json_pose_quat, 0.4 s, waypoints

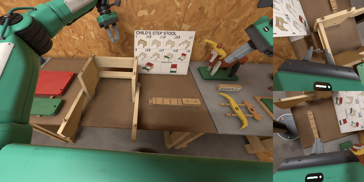R 478 -321 325, 18 33 -93, 98 -9 16, 0. L 745 169 273, -18 -29 -94, -88 48 1, 39. Base. Camera 132 4 537, 63 4 -77, 6 -100 0
{"right": {"position": [0.478, -0.321, 0.325], "rotation": [0.059, -0.716, -0.671, -0.182], "gripper": 0.000}, "left": {"position": [0.745, 0.169, 0.273], "rotation": [0.153, 0.502, -0.847, 0.083], "gripper": 0.039}, "base": [0.000, 0.000, 0.000]}

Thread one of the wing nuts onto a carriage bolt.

{"right": {"rotation": [0.061, -0.716, -0.671, -0.181]}, "left": {"rotation": [0.153, 0.503, -0.847, 0.083], "gripper": 0.029}}
